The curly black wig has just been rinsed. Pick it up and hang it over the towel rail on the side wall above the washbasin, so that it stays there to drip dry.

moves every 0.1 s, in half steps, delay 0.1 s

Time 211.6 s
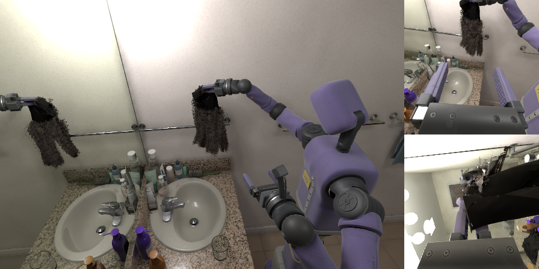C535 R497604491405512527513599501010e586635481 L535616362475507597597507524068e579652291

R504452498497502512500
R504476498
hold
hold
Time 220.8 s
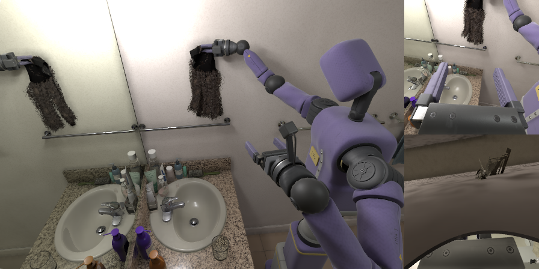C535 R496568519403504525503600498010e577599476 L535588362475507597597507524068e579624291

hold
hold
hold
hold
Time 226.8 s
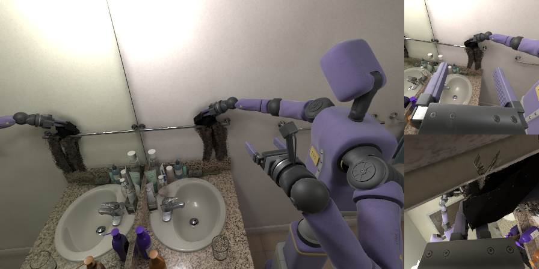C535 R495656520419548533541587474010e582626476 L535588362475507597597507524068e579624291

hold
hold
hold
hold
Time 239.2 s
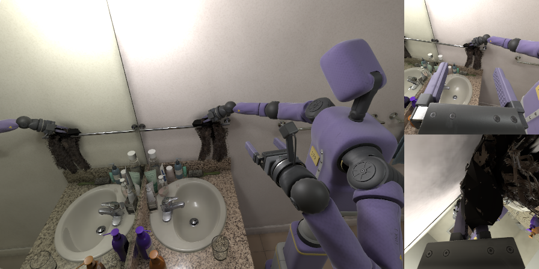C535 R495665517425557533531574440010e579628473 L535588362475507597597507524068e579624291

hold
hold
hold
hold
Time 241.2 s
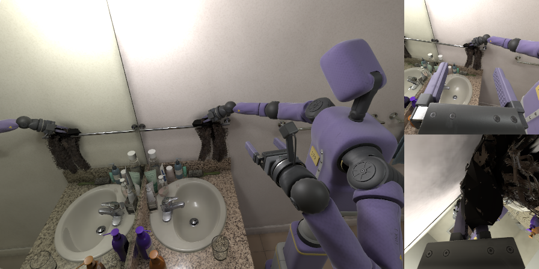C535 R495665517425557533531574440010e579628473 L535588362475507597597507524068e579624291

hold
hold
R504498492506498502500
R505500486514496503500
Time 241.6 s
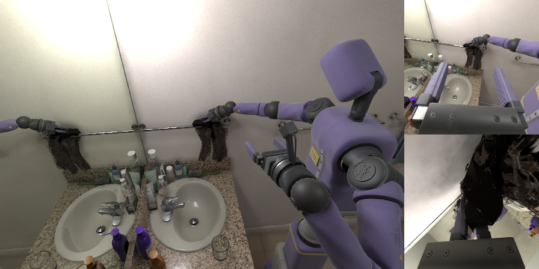C535 R495665517425557533531575441010e579628473 L535588362475507597597507524068e579624291

R505502478522492503500
R505504472528488503500
R505510470532488504500
R505514472532488504500
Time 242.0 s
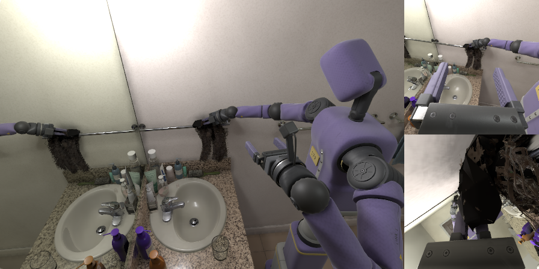C535 R495666513421549537532585458010e584631475 L535588362475507597597507524068e579624291

R501518472532488502500
R499520476532490502500e498564458
R503526484532492502500e491578436
R508534494530496503500e485560437
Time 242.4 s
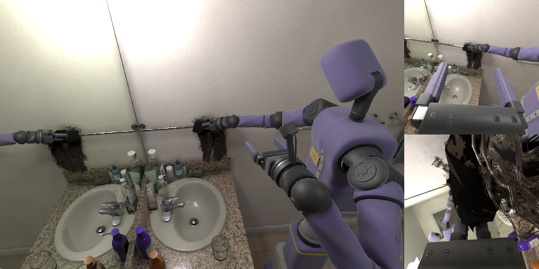C535 R495670507417538541533593482010e586640470 L535588362475507597597507524068e579624291

R508530496524498503500e482534455
R506522496518498501500e485516473
R504512498e487504487
Re490500494
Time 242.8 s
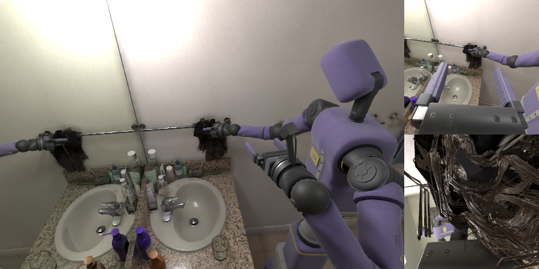C535 R495676507415529544532595498010e584650460 L535588362475507597597507524068e579624291

hold
hold
R502496500502500500500
hold
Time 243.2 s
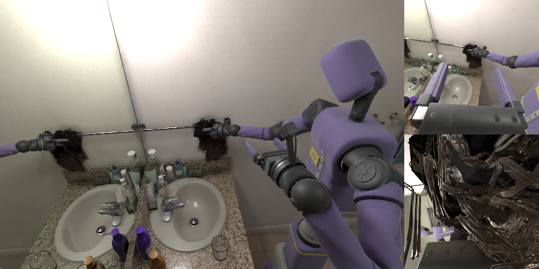C535 R495677507415529544532595498010e584650459 L535588362475507597597507524068e579624291

hold
hold
hold
hold
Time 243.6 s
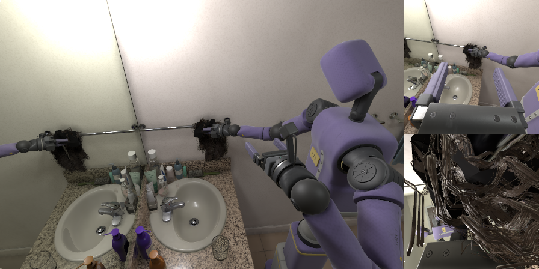C535 R495677507415529545532595499010e584650459 L535588362475507597597507524068e579624291

hold
hold
hold
hold
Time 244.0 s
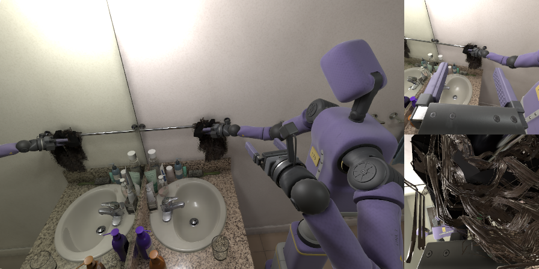C535 R495677507415529545532595499010e584650459 L535588362475507597597507524068e579624291

hold
hold
hold
hold
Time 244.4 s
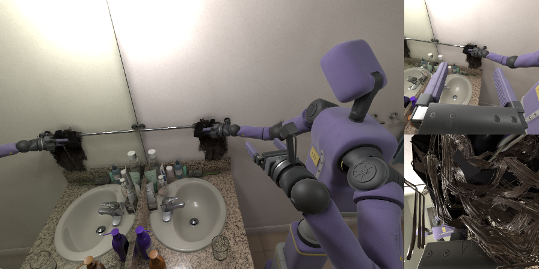C535 R495677507415529545532595499010e584650459 L535588362475507597597507524068e579624291

hold
hold
hold
hold
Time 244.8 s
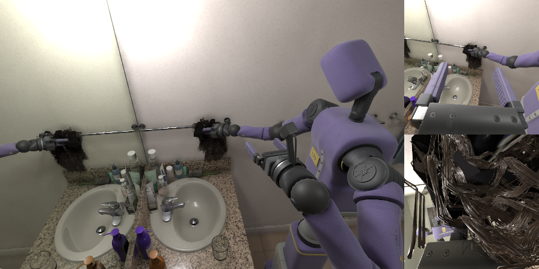C535 R495677507415529545532595499010e584650459 L535588362475507597597507524068e579624291

hold
hold
hold
hold
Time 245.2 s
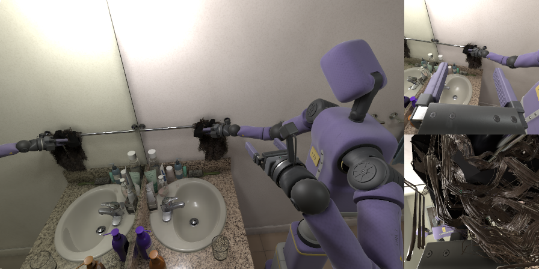C535 R495677507415529545532595499010e584650459 L535588362475507597597507524068e579624291

hold
hold
hold
hold
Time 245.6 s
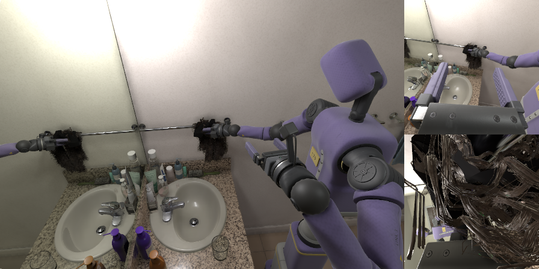C535 R495677507415529545532595499010e584650459 L535588362475507597597507524068e579624291

hold
hold
hold
hold
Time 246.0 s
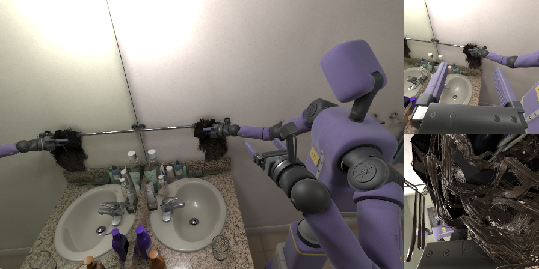C535 R495677507415529545532595499010e584650459 L535588362475507597597507524068e579624291

hold
hold
hold
hold
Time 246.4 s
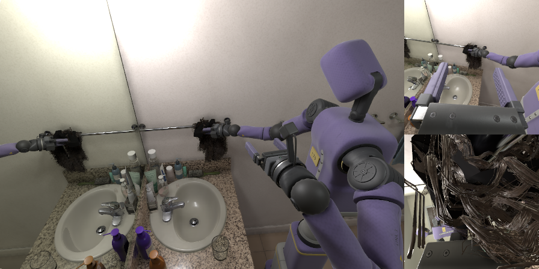C535 R495677507415529545532595499010e584650459 L535588362475507597597507524068e579624291

hold
hold
hold
hold
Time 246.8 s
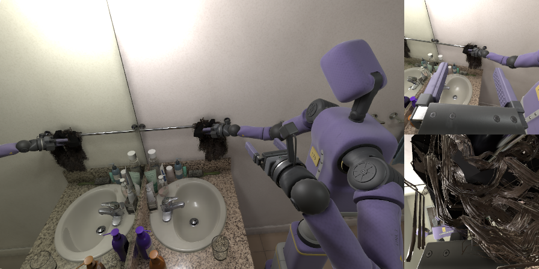C535 R495677507415529545532595499010e584650459 L535588362475507597597507524068e579624291

hold
hold
hold
hold
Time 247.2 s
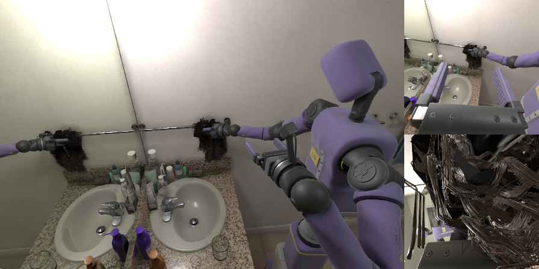C535 R495677507415529545532595499010e584650459 L535588362475507597597507524068e579624291

hold
hold
hold
hold
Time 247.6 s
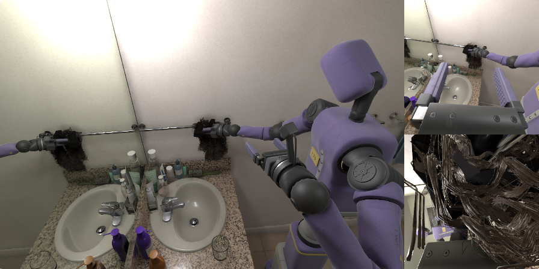C535 R495677507415529545532595499010e584650459 L535588362475507597597507524068e579624291

R504492502494500500500
R504486504490500500500
R504482506486502501500
R504478508482504501500
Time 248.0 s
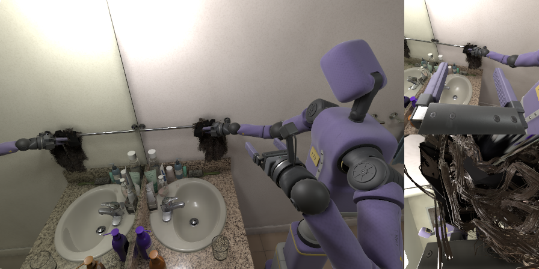C535 R495675507416532543532594494010e584649461 L535588362475507597597507524068e579624291

R502478510480504499500e490488508
R503480514480506499500
R503484514482506499500
R503488512486504499500
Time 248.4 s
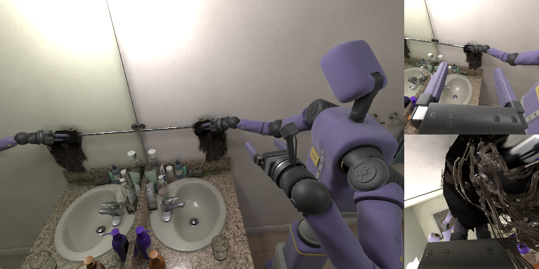C535 R495671510417538541532592479010e584647463 L535588361475507597597507524068e579624291

hold
R504498504498502500500
hold
R504500502
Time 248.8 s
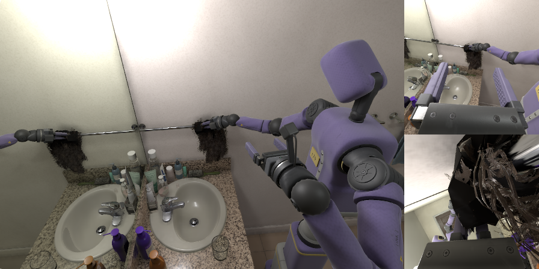C535 R495670511418540541532591474010e583645464 L535588362475507597597507524068e579624291

hold
hold
hold
hold
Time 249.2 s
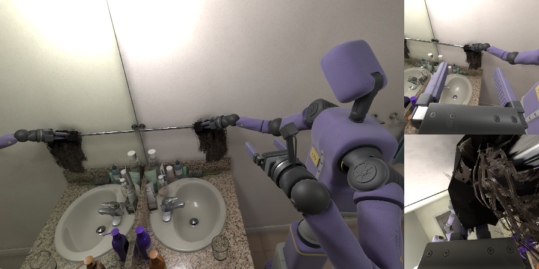C535 R495670511418540541532591474010e583645464 L535588361475507597597507524068e579624291

hold
hold
hold
hold
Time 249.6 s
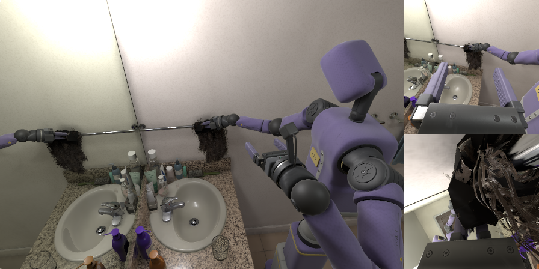C535 R495670511418540541532591474010e583645464 L535588361475507597597507524068e579624291

hold
hold
hold
hold
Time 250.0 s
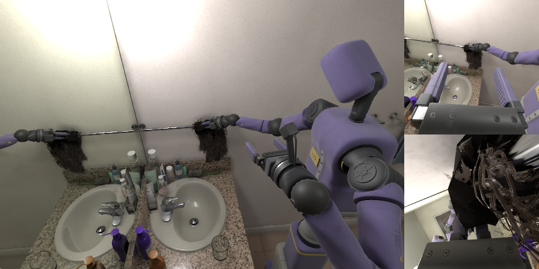C535 R495670511418540541532591474010e583645464 L535588361475507597597507524068e579624291

hold
hold
hold
hold
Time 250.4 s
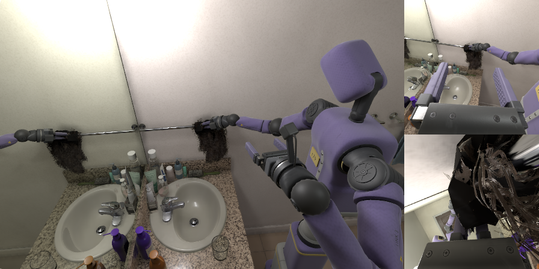C535 R495670511418540541532591474010e583645464 L535588361475507597597507524068e579624291

hold
hold
hold
hold
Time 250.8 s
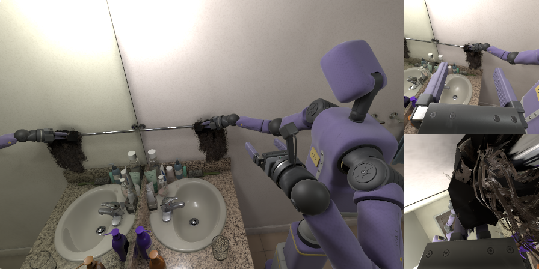C535 R495670511418540541532591474010e583645464 L535588361475507597597507524068e579624291

hold
hold
hold
hold
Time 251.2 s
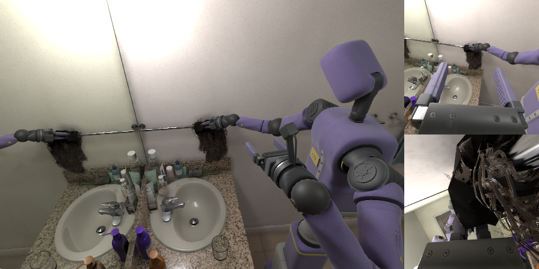C535 R495670511418540541532591474010e583645464 L535588361475507597597507524068e579624291

hold
hold
hold
hold
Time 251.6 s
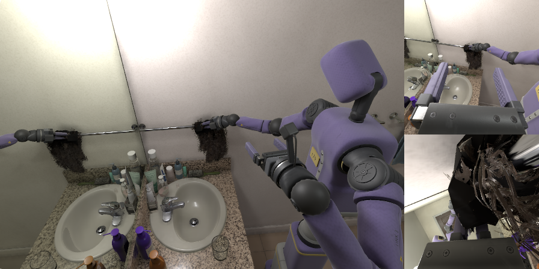C535 R495670511418540541532591474010e583645464 L535588361475507597597507524068e579624291

hold
hold
hold
hold
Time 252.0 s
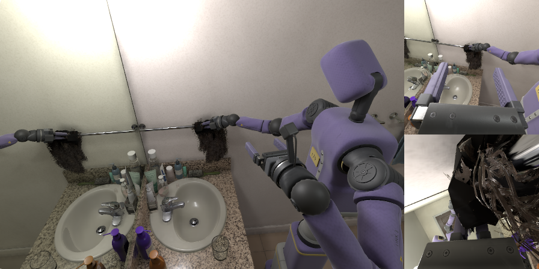C535 R495670511418540541532591474010e583645464 L535588361475507597597507524068e579624291

hold
hold
hold
hold
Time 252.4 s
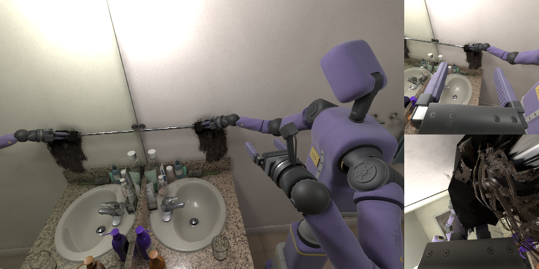C535 R495670511418540541532591474010e583645464 L535588361475507597597507524068e579624291

hold
hold
hold
hold
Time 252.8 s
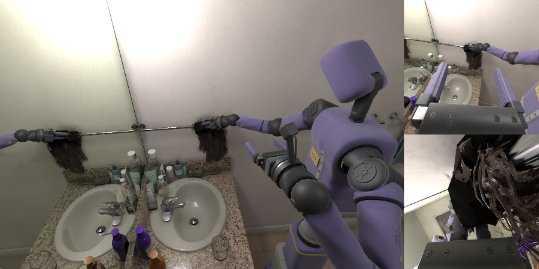C535 R495670511418540541532591474010e583645464 L535588361475507597597507524068e579624291

R504498504494502500500
R504498506488504501500
R504496508482506499500
R504494510476510499500
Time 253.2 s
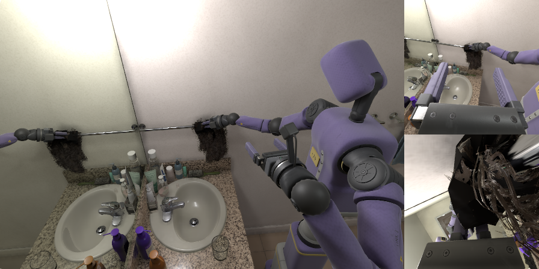C535 R495669511419543540531589468010e583645464 L535588361475507597597507524068e579624291

R502492510474510499500
R502492510474510499500
R504494508478508499500
R504496506486506499500
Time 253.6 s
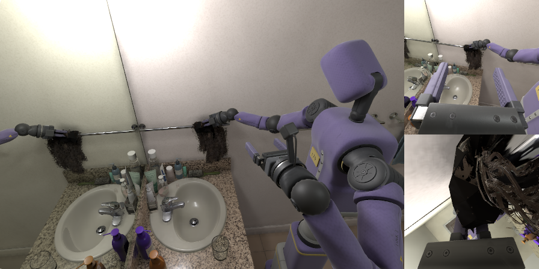C535 R495668513422551536529581450010e580642465 L535588362475507597597507524068e579624291

R504498504
R504498502498500500500
R504498500498500500500
hold
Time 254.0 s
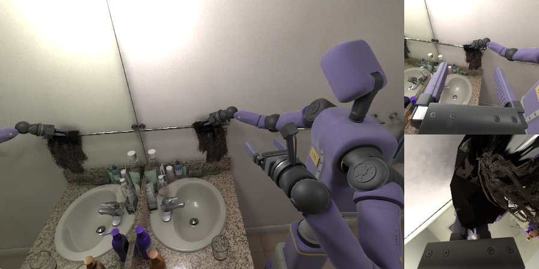C535 R495667514423553535529579446010e579641466 L535588362475507597597507524068e579624291

hold
R504500500500500500516
hold
hold
hold
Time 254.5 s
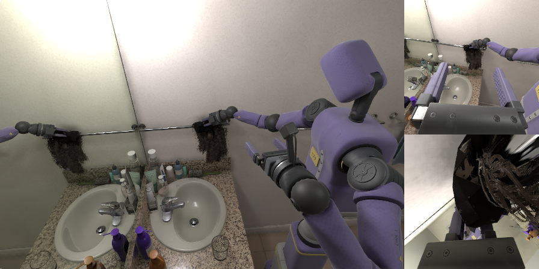C535 R495667514423553535529579445025e579641466 L535588362475507597597507524068e579624291

hold
R504498498
hold
hold
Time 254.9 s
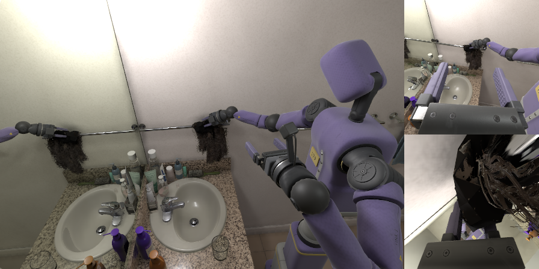C535 R495668514423553535529578445026e579641466 L535588362475507597597507524068e579624291

hold
hold
R502498502
hold
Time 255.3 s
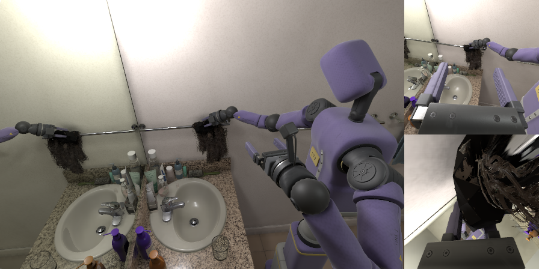C535 R495668514423553535529578445026e579641466 L535588362475507597597507524068e579624291

hold
hold
hold
hold
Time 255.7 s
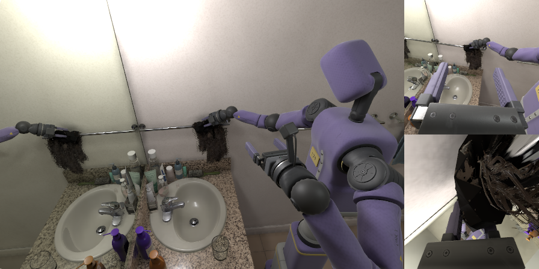C535 R495668514423553535529578445026e579640466 L535588362475507597597507524068e579624291

hold
hold
R510490502
R518482503500500500503
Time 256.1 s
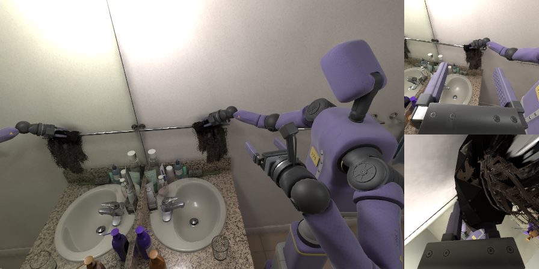C535 R495667514423553535529578445026e579640466 L535588362475507597597507524068e579624291

R522478503
R524476501500500500504
R524476499
R524474495502500500506
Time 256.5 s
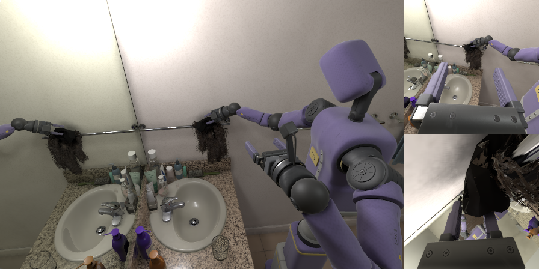C535 R499663515423553535529578445030e583641468 L535588362475507597597507524068e579624291

R525470489
R527468481500500500511
R528464467
R530462453498498500510e526516495
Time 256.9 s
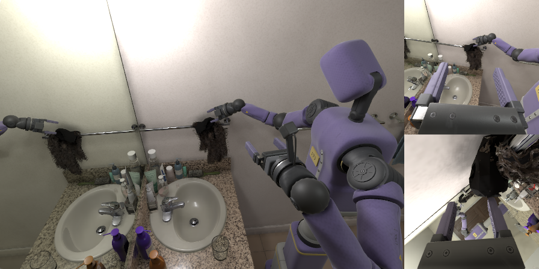C535 R504656512423553535529579445047e589642470 L535588362475507597597507524068e579624291

R529470437496496498500
R524480427496496496508
R520490419494494496500
R516498419492492496504
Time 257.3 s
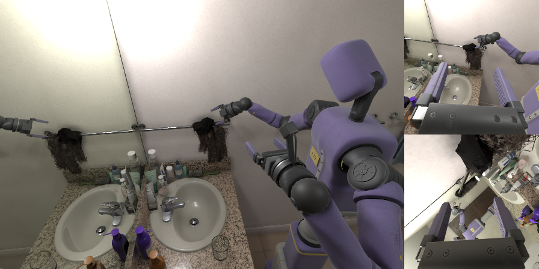C535 R510651498423555532532577444064e596646469 L535588362475507597597507524068e579624291

R513500435494492496500
R510500455496494496500
R507500478
R504500494
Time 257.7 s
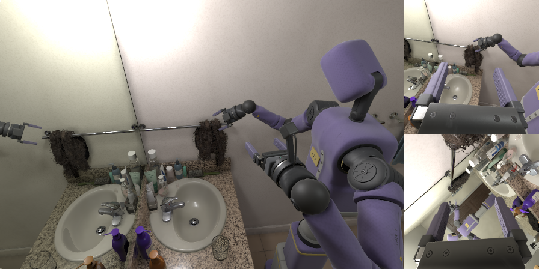C535 R512651486423558527536574443068e598648467 L535588362475507597597507524068e579624292

hold
hold
hold
hold
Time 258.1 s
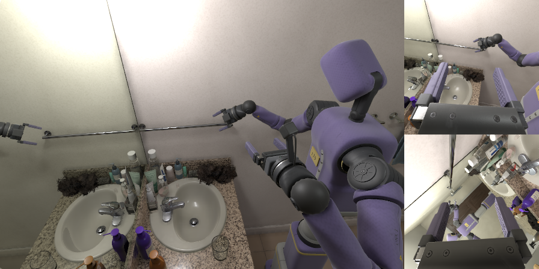C535 R512651486423558526536573443068e598649467 L535588362475507597597507524068e579624291

hold
hold
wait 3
R500500502492506502500
R498504506484512505500
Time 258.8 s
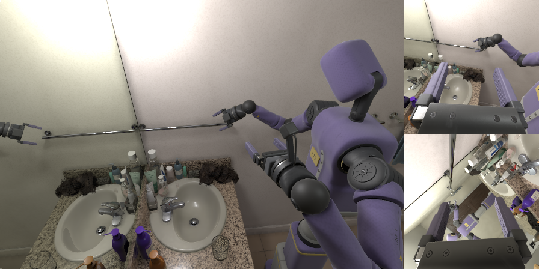C535 R512651486423558526536574443068e598649467 L535588362475507597597507524068e579624291

R498506510478518505500
R497506512474524505500
R497508512474524507500
R497508512474524507500e475512479
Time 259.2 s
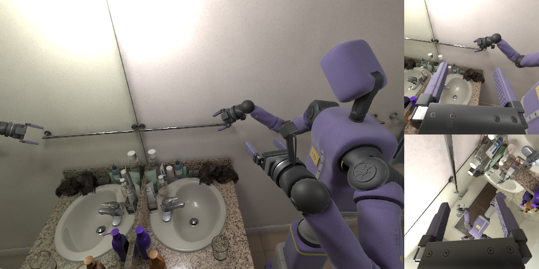C535 R511652489425560527525564428068e595650465 L535588362475507597597507524068e579624291

R497508512472524507500
R497508512472526507500
R499508512474526507500
R498508510474524507500
